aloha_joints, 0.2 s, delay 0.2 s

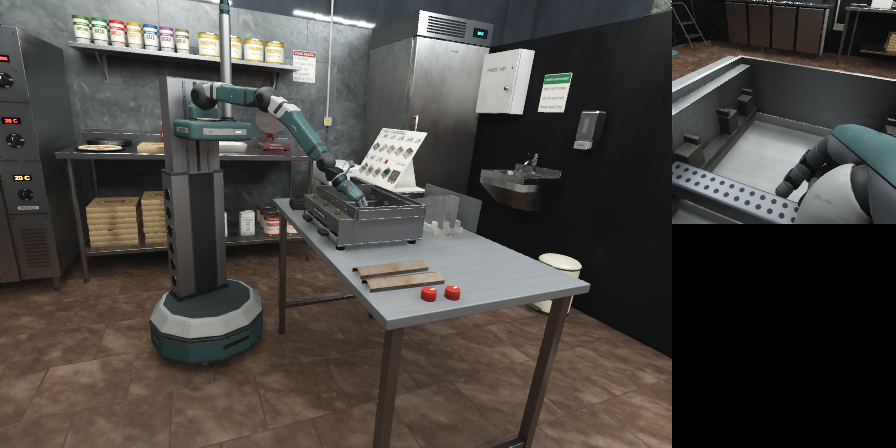R joints -17 84 49 1 55, 798 267 864, 17 57 -81, 91 -40 -9, 19, tips 15 23 124, 15 70 125, 6 43 74. Torso joints 774. Base. Camera 1656 -778 1205, -67 69 -29, 71 71 6
[-0.301, 1.474, 0.864, 0.009, 0.956, 0.20, 0.015, 0.023, 0.124, 0.015, 0.070, 0.125, 0.006, 0.043, 0.074, 0.774, 0.000, 0.000, 0.000]

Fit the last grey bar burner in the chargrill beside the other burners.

[-0.300, 1.360, 0.973, 0.014, 0.941, 0.20, 0.015, 0.022, 0.124, 0.015, 0.071, 0.125, 0.006, 0.044, 0.074, 0.774, 0.000, 0.000, 0.000]
